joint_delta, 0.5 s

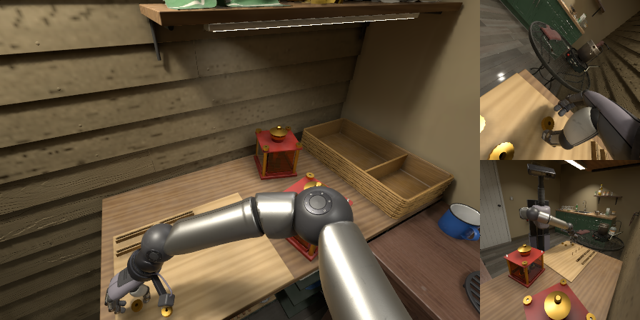R joints 100 0 69 95 -65 -34 -24, 332 232 41, -1 0 -100, -26 97 0, 36, tips 13 15 104, 20 63 106, 6 63 105, -8 34 55. Torso joints 736. Base. Camera 138 -3 592, 79 -2 -61, -2 -100 0

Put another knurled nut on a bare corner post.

R489496488494494511496499t500500500i500500500m500500501r500500500 B500500500
